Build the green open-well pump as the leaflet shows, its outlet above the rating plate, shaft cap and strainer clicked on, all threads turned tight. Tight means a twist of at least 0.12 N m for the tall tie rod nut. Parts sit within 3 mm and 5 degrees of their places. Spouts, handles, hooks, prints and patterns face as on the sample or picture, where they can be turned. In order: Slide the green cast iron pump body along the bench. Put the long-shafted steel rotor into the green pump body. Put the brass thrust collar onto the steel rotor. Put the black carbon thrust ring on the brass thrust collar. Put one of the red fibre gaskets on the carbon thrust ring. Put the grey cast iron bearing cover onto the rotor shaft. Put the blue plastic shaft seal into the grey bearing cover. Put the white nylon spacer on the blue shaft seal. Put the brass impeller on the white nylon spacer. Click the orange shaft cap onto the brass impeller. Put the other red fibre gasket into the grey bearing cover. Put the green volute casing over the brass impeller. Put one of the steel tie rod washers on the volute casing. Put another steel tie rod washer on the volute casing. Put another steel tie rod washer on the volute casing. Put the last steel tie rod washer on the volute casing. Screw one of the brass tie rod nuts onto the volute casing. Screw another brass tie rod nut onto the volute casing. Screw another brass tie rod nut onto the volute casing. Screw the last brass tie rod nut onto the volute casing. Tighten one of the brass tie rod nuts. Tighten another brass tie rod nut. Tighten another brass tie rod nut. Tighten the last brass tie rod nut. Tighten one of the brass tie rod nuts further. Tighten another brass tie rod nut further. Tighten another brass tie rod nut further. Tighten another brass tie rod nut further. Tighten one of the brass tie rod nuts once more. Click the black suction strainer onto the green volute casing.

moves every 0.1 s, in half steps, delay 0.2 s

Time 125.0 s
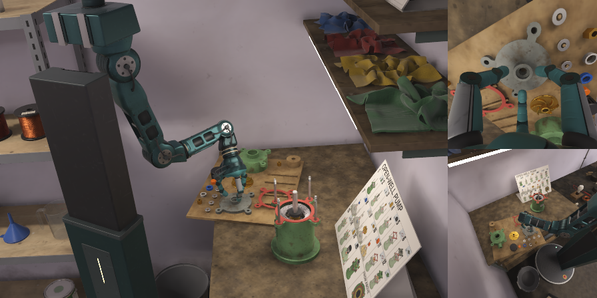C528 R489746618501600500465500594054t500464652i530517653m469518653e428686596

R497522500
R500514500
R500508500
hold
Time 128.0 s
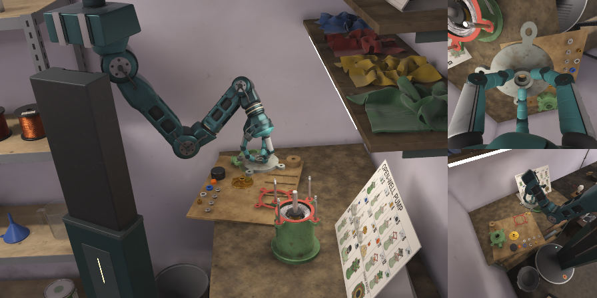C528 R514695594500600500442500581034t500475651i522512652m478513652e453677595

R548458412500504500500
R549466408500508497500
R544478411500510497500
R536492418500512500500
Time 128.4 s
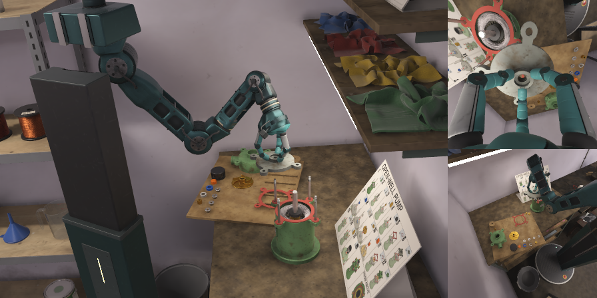C528 R525686576499600500442499582034t500475651i522512652m478513652e464670588

R525506438500510500500
R514516463
R504514484
R497506497499502499500
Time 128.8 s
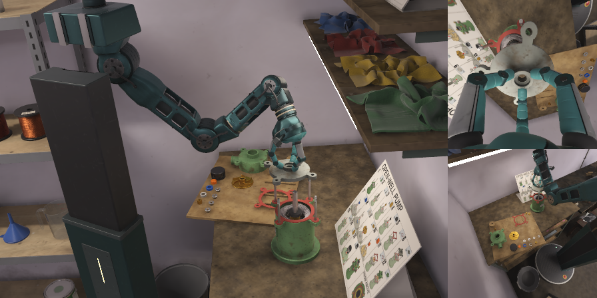C528 R534685559499600501449499586034t500475651i522512652m478513652e471664579

hold
Rt500534479i456476462m544475461
hold
hold
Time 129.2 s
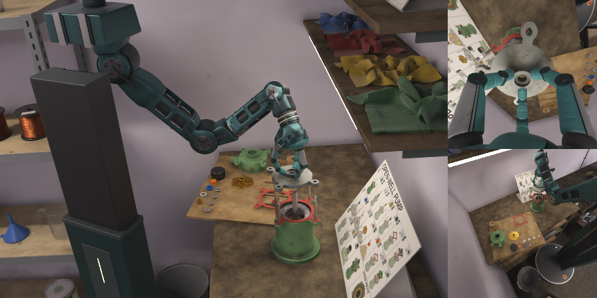C528 R535689557499600500450499586034t500475651i522512652m478513652e470665579

hold
hold
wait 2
R496488501
hold
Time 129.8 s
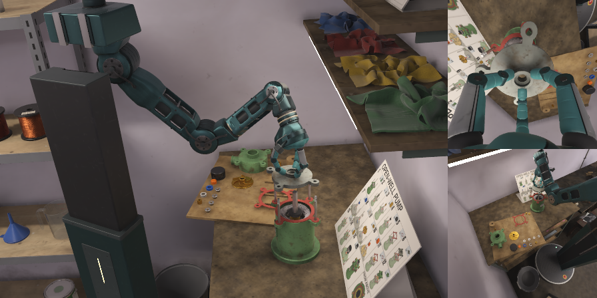C528 R535689557499600500450500586034t500475651i522512652m478513652e470665579

R497490500
hold
Rt500534480i456476462m544476461
Ri456476462m544476461
R499496496501504499500i456476462m544476461
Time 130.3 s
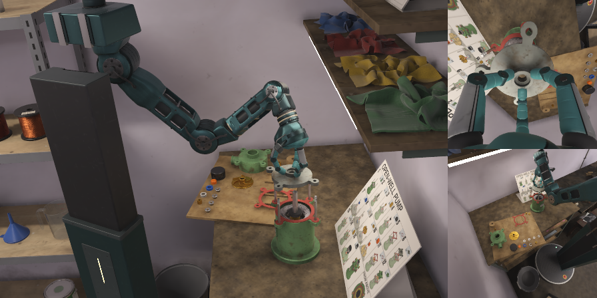C528 R535688557499600500450500586034t500475651i522512652m478513652e470665579

R500502489501510499500i456476462m544476461
R503506483503518497500i456476462m544476461
R506508480503520497500i456476462m544476461
R503512486501516499500i456476462m544476461
R499516493501508499500i456476462m544476461
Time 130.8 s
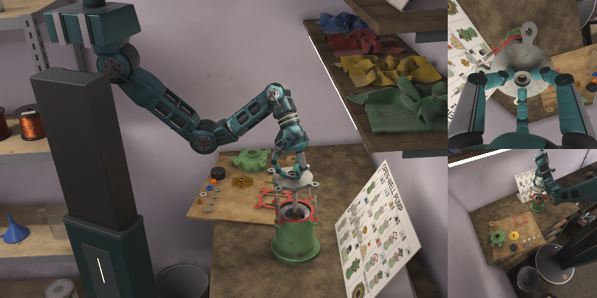C528 R535690555501600502458499591034t500475651i522512652m478513652e470665577

R497512500i456476462m544476461
R497504500i456476462m544476461
R499500501i456476462m544476461
R497504500i456476462m544476461
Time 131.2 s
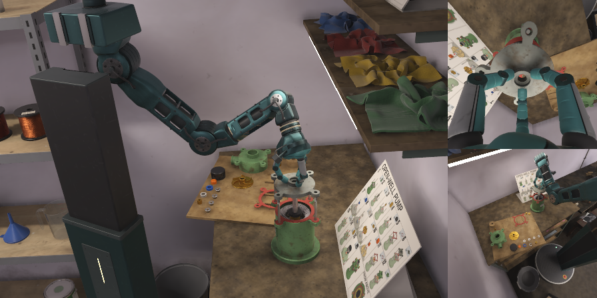C528 R536694553501600503463498593034t500475651i522512652m478513652e469665577

R497508500i456476461m544476460
R497512500i456476461m544476460
R497514500i456476461m544476460
R497516500i456476461m544476461
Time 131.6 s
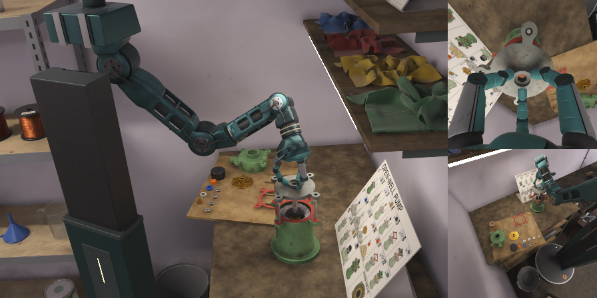C528 R536697553501600503463498593034t500475651i522512652m478513652e469666577

R497528500i456476461m544476461
R497544500i456476461m544476461
R496556501i456476461m544476461
R497556500i456477461m544476460
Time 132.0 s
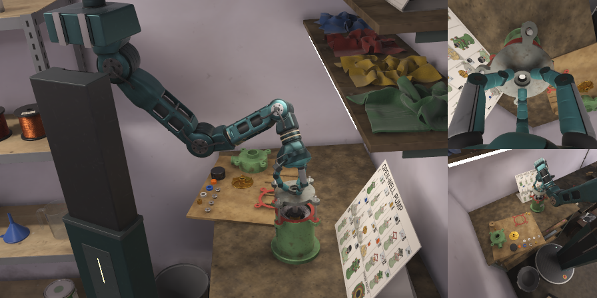C528 R536704553501600503462498593034t500475651i522512652m478513652e466668577

R497544500i456477461m544476460
R497528500i456477461m544476460
R497510500i456477461m544476460
Ri456477462m544476461
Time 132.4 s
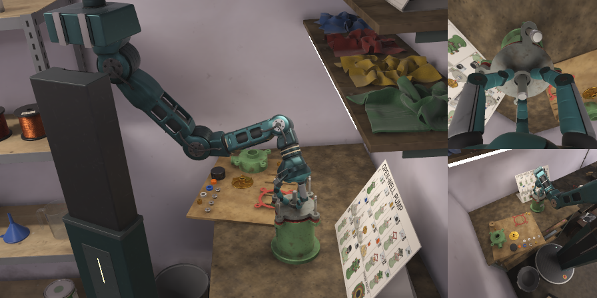C528 R536715553501600503462498593034t500475651i522512652m478513652e464670577

Ri456477462m545476461
Ri456477462m545476460
R499506501t500526486i464481474m537480473
Rt500509497i486493494m514492494
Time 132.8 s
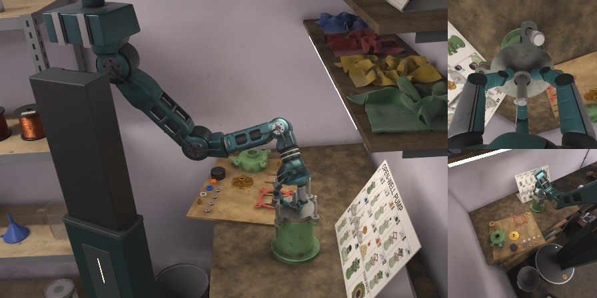C528 R536716553502600502462498593034t500475651i521512651m478513652e464670578

R499506501t500499500i500500501m500500501
Rt500499500i501500500m499500500
Rt500499500i501501500m499500500
Rt500499499i501501499m499501499
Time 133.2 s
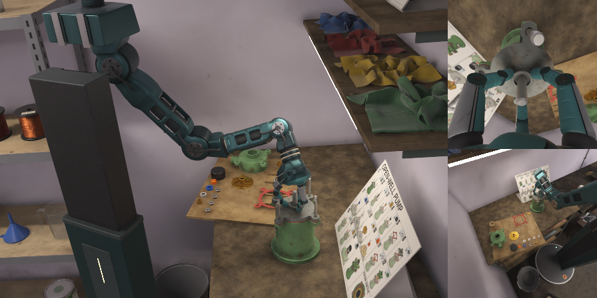C528 R536716553502600502462499593036t500474651i522513652m477514652e464670578

Rt500497500i502501500m498501500
Ri502501501m498501500
R497502500i503502501
R497490500t500498500
R499474501t500499500
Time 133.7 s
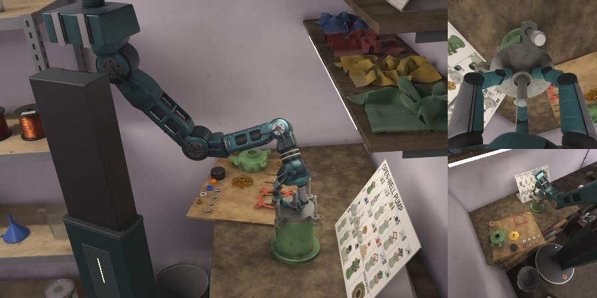C528 R536717553502600502462498593041t500471651i524514651m474515652e464670578

R500446500i502501500m499501500
R500424500t500499501i502501500
R499414501
R496420504t500499501i501501501m499501500
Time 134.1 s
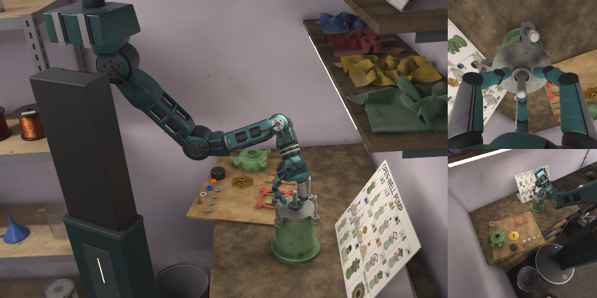C528 R536711553502600503462498593045t500469651i527515652m473515652e465669577

R487440518499490501500
R475460537499480501500t500499500
R461482554500470500500
R452494565500466500500
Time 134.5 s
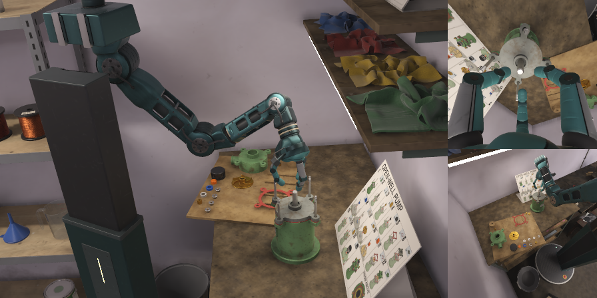C528 R535695555502600502460499592048t500468652i528516653m472516652e468667578

R448502569500464500500
R447506571500462500500
R448512569499462501500
R449516571499462501500
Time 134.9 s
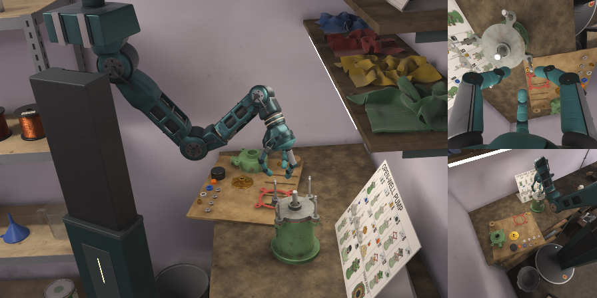C528 R525693567502600502440500580049t500467652i529516653m472516652e460673583

R449520568500462500500
R448522569500462500500
R448524569500464500500
R448526569501464501500
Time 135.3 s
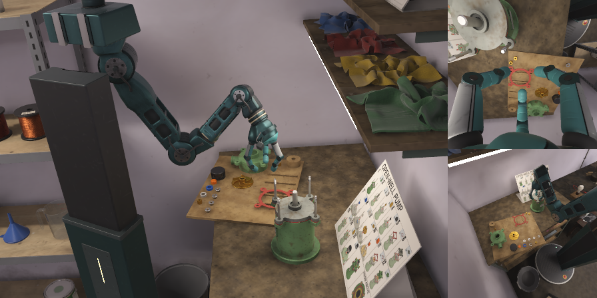C528 R514696582502600501420501560049t500467652i529516653m472516652e448680588

R448528569501462501500
R448530569500462500500
R447532568500462500500
R445534570500462500500
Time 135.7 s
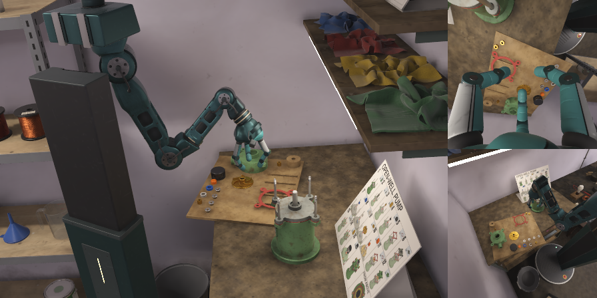C528 R503701596501600501407501537049t500467652i529516653m472516652e435684590

R447538571500462500500
R448540569500462500500
R447542568501462501500
R447546568501464501500
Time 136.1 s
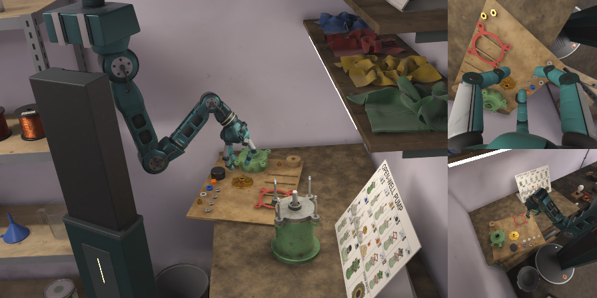C528 R492709611501600500400501510049t500467652i529516653m472516652e423687590

R447550571500464500500
R447552568500462500500
R447558568501462501500
R447566568501464501500
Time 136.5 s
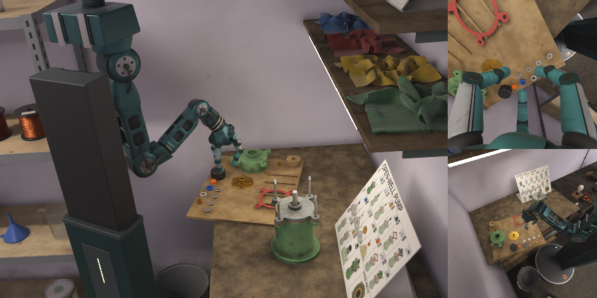C528 R479720627501600500402501479049t500467652i528516653m472516652e413688586

R449574565501466501500
R454578558501468501500
R463582548501474501500
R475580534503482500500
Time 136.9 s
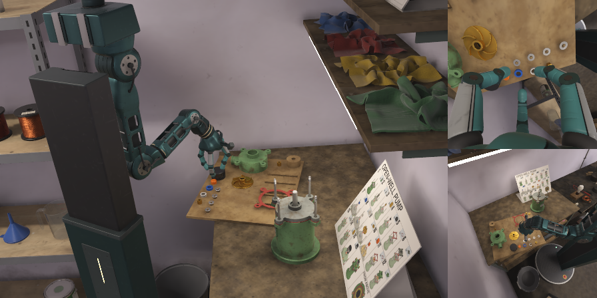C528 R468734641500600499411500455049t500467652i528516653m472516652e410688583

R487564518501490499500
R494544506
R500522500
hold
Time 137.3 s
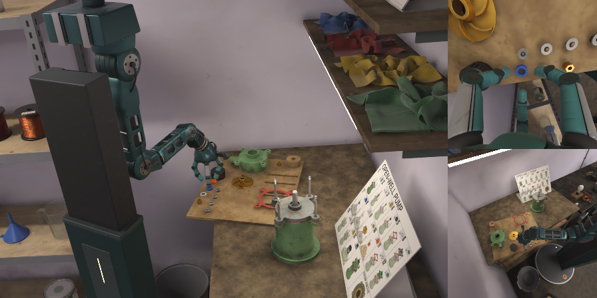C528 R463748647500600499417500445049t500467652i528516653m472516652e410688583

R500500500
hold
hold
hold
hold
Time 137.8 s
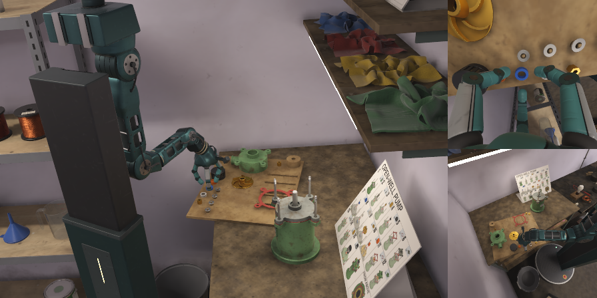C528 R463751647501600500417500445049t500467652i528516653m472516652e410688583

hold
R501500499
R504502499
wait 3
R501510501501500501500
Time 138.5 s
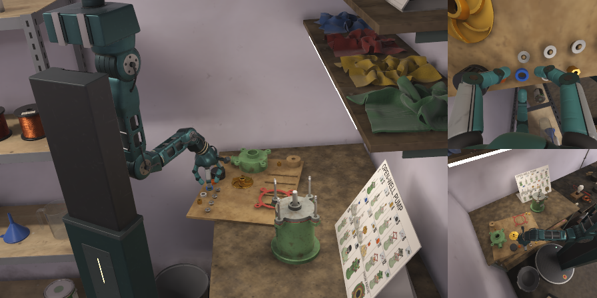C528 R463751647501600500417500445049t500467652i528516653m472516652e411688583

R501518501
R501520501
R500518500
R500512500
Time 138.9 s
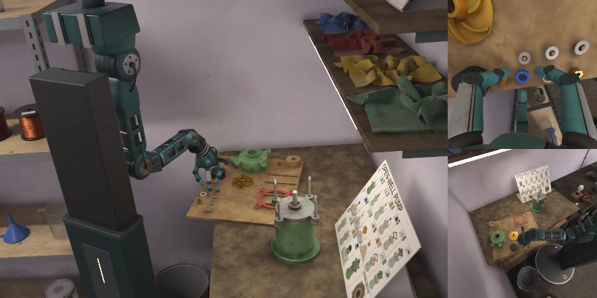C528 R463753647500600500417500445049t500467652i528516653m472516652e411688583

R500506500
R500506500
hold
hold
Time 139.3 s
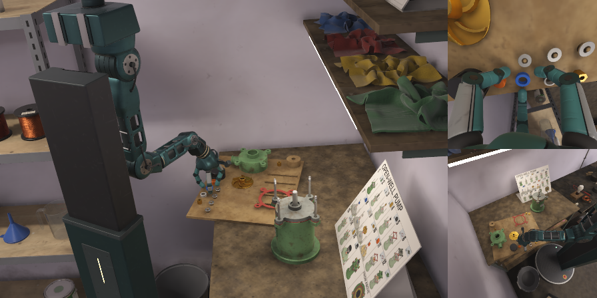C528 R464755647500600500417500445049t500467652i528516652m472516652e411688584

Rt500505500i496497500m504497500
Rt500510500i491495500m509495500
Rt500511500i490494500m510494500
Rt500511500i490494500m510494500
Rt500502499i497499499m503498499
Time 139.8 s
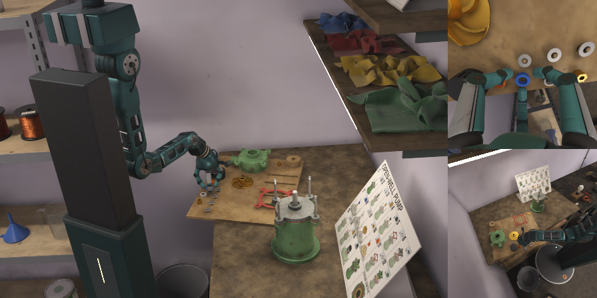C528 R464755647500600500417500445037t500474652i524514652m477513652e411688584

Rt500505498i493496497m507496497
Rt500509496i488493494m512493494
Rt500510496i487493494m513493494
R499494499
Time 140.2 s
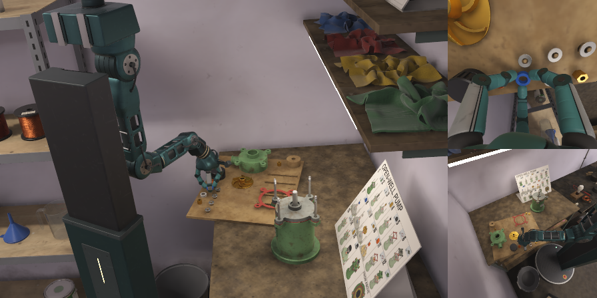C528 R464755647500600500417500445023t500481651i518510651m483510651e411688584

R499480499
R506458494500502500500
R511438486500508500500
R523424472500514500500
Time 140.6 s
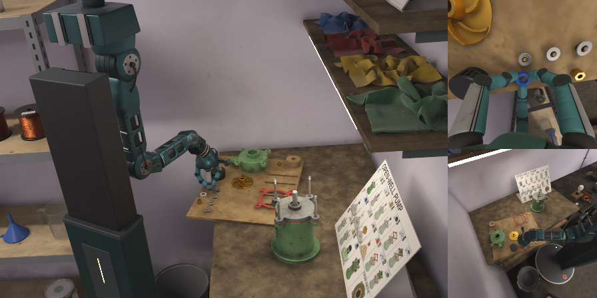C528 R464751647500600501416500445021t500482651i518510651m484509651e411688583

R535418456499522501500
R545420443499528501500
R552424436500532500500
R555432430500536500500
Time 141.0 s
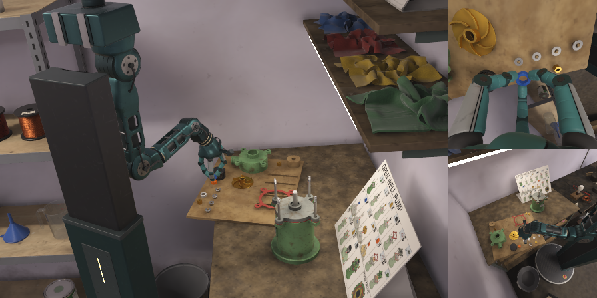C528 R469737640500600501411500455021t500482651i518510651m484509651e410688583

R558440428497538500500
R558444428497538500500
R558448428497538500500
R559452426499538501500
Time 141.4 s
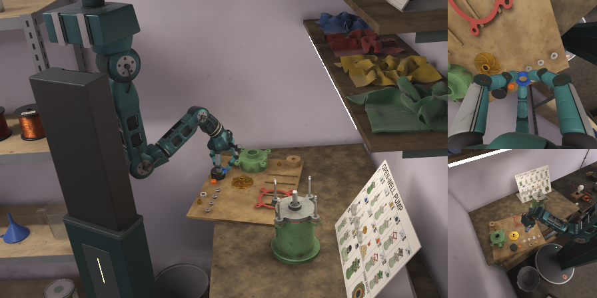C528 R481723625500600501402500480021t500482651i518510651m484509651e412688585

R559456426499538501500
R559458426499538499500
R559458426499538499500
R559460426497536500500
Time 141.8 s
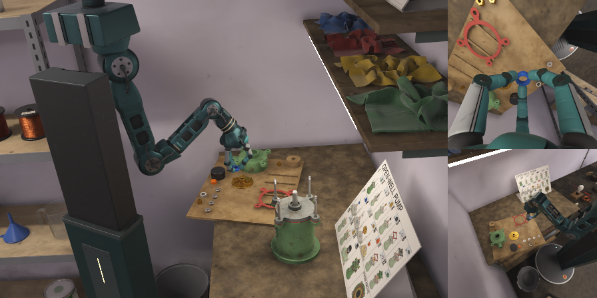C528 R495712608499600501401499511021t500482651i518510651m484509651e424687589

R558462428497536500500
R558464428499538499500
R558466425499538499500
R558468425499536501500
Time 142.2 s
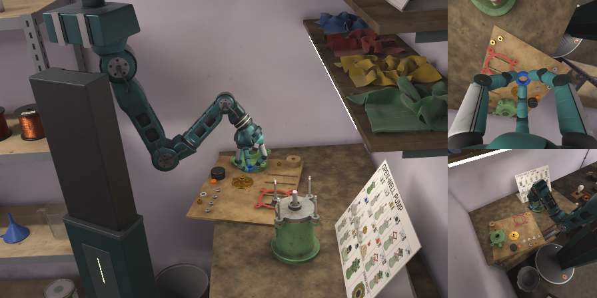C528 R506705595500600501406499534021t500482651i518510651m484509651e434685590

R558468428499536501500
R558470428499538499500
R556472426499538499500
R558474425499538499500
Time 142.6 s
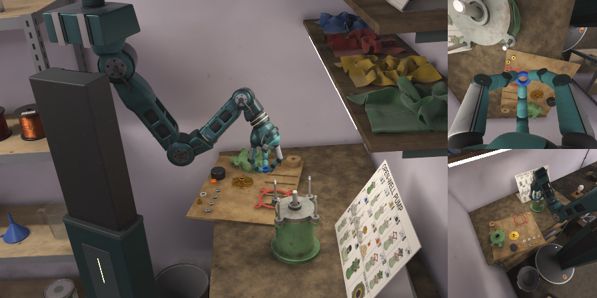C528 R518698579499600501418499558021t500482651i518510651m484509651e449680587

R558478425500538500500
R553484429500536500500
R549492436499532499500
R538504450497524500500m511495495
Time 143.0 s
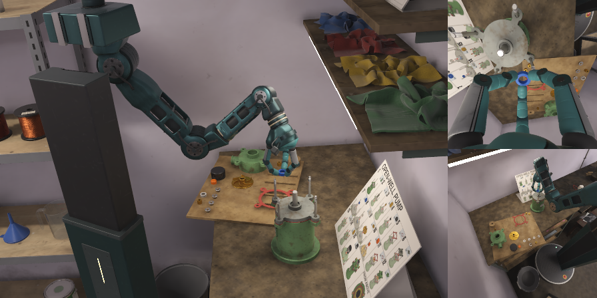C528 R530693564499600501437499578021t500482651i518510651m484509651e462672582

R524518470499514499500m511495495
R510518487499508499500m512495495
R501510499m512495495
Rm512495495
